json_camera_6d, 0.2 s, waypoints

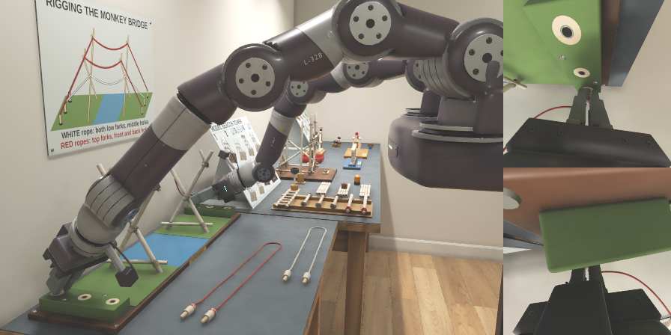R -166 94 1326, -90 40 16, -10 18 -98, 11. L -329 198 763, -57 67 48, -54 14 -83, 11. Base. Camera 395, 0 -98 -19
{"right": {"position": [-0.166, 0.094, 1.326], "rotation": [0.422, 0.898, 0.128, -0.096, 0.185, -0.978], "gripper": 0.011}, "left": {"position": [-0.329, 0.198, 0.763], "rotation": [0.625, 0.729, -0.278, -0.537, 0.143, -0.831], "gripper": 0.011}, "base": [0.000, 0.000, 0.000]}

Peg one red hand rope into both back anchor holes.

{"right": {"position": [-0.167, 0.096, 1.325], "rotation": [0.449, 0.885, 0.122, -0.098, 0.184, -0.978], "gripper": 0.030}, "left": {"position": [-0.330, 0.201, 0.765], "rotation": [0.639, 0.718, -0.276, -0.532, 0.153, -0.833], "gripper": 0.030}, "base": [0.000, 0.000, 0.001]}
